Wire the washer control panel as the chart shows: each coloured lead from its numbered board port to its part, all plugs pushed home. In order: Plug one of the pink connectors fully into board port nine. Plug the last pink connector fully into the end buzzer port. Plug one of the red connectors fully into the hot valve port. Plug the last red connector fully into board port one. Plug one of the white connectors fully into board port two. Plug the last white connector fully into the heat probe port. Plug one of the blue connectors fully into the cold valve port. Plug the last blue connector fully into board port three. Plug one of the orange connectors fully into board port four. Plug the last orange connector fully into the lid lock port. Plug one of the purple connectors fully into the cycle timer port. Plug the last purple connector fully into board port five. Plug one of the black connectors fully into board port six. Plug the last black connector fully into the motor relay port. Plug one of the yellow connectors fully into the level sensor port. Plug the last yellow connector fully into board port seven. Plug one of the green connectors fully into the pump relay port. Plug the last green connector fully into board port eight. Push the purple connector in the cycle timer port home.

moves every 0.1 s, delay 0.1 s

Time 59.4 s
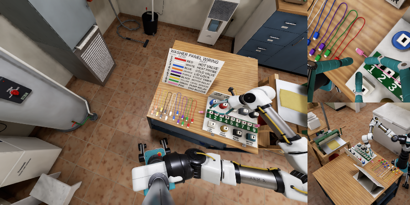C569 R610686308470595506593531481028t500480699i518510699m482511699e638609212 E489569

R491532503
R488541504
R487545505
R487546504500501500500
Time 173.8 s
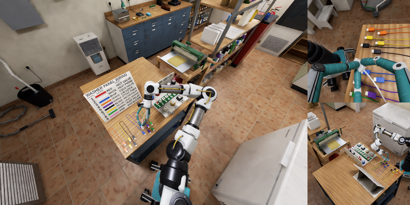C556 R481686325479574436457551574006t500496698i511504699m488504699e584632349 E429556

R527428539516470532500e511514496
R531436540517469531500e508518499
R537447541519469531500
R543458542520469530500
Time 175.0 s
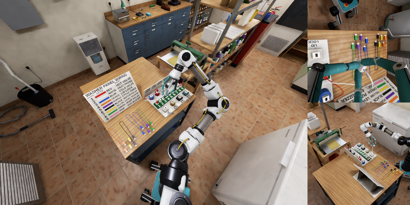C556 R524658370461580455414451488006t500496697i512505699m489505699e602638336 E429556

R559534543522473516500e509481484
R552544539519477513500t500505498i476494491e505488490
R539555532514483509500e502497496
R528564525510489505500e501508502
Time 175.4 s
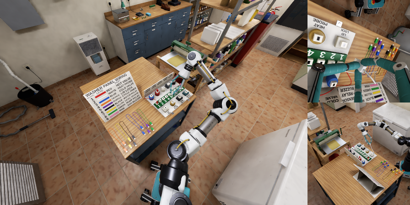C556 R542669385458582461432443454006t500496697i511505699m488505699e606632329 E429556

R518569518506494502500e500516506
R512569514503497501500e499520508
R508560510m525494490
R505548507t500504499
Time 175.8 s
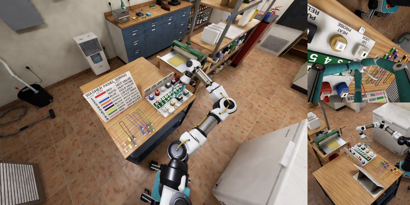C556 R548691391458582462438443446007t500496697i511505699m488505699e607635329 E429556

R503530503
hold
Ri476495491
hold
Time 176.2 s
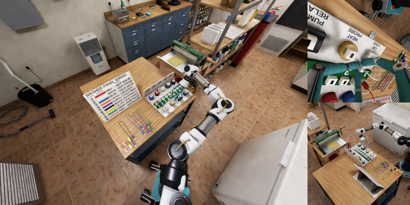C556 R548702393458583463438444445007t500496698i512505699m489505699e606639330 E429556

hold
R501502499500500501500t500504499
R502505500i475495490
R503507501499500503500
R504508501
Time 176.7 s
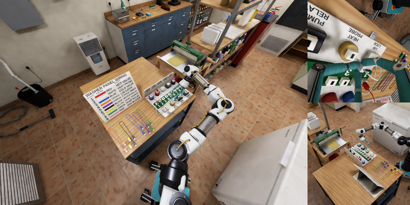C556 R549702393457582463438443445007t500496698i511505699m488505699e606639330 E429556

R503507500499500503500t500503499
R502506498499500502500m526495490
R500504498
R499503498499499501500
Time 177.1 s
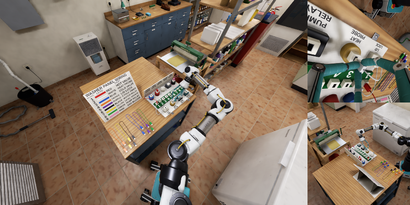C556 R549705393455581462440441446007t500496698i511505699m488505699e606641331 E429556

R500503498499500501500
R500503498498500502500
hold
hold
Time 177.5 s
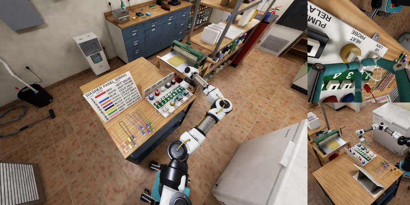C556 R549706393454580460441439447007t500496698i512506699m489505699e606641332 E429556

hold
hold
Rt500495502i484497495m516496495
Rt500493503
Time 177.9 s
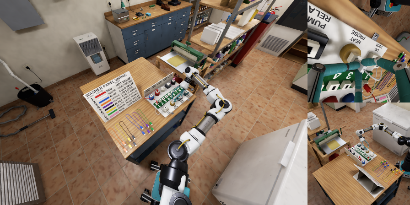C556 R549707393453579460441438447007t500496698i512506699m489506699e606642332 E429556

Rt500492503
Rt500498500
Rt500503499
Rt500505498i490498497m510498497
hold
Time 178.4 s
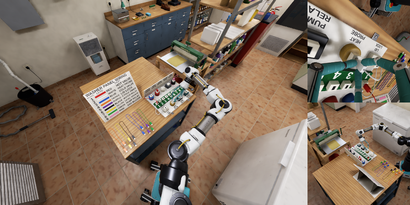C556 R549707393453579460441438448011t500490700i512506699m488506700e606642332 E429556

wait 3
R499500498
R498500497
hold
hold
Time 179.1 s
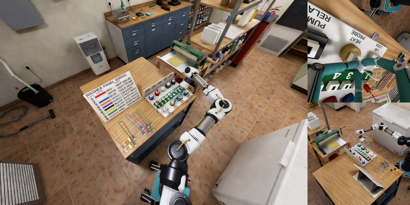C556 R549707393453579460441438447010t500494699i512506699m488506700e606642332 E429556

hold
R500500498t500501500
hold
hold
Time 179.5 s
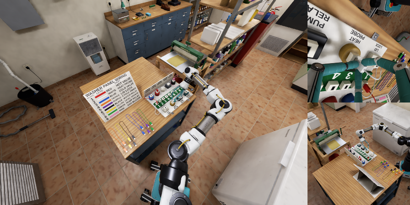C556 R549707393453579460441438447009t500494699i512506699m488506700e606642332 E429556

Ri477488490m523488490
Ri476487489m524487489
Ri476488490
Ri477493491m523492491
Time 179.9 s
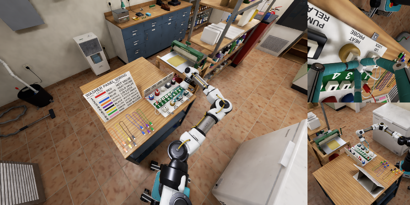C556 R549707393453579460441438447008t500493699i512503699m488503699e606642332 E429556

Rt500504498m523494491
Rt500506497
hold
hold
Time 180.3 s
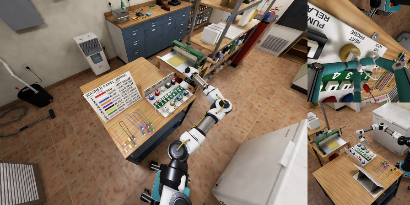C556 R549707393453579460441438447008t500492699i511502698m488503699e606642332 E429556

hold
hold
R499501499
R499503499
R499505498
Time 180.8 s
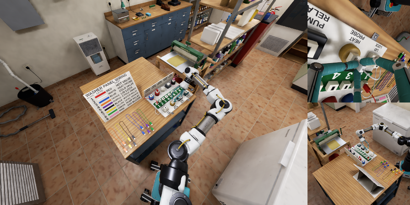C556 R549707393453579460441438447008t500493698i511503699m488503699e606642332 E429556

R499507498
R499507498
hold
hold
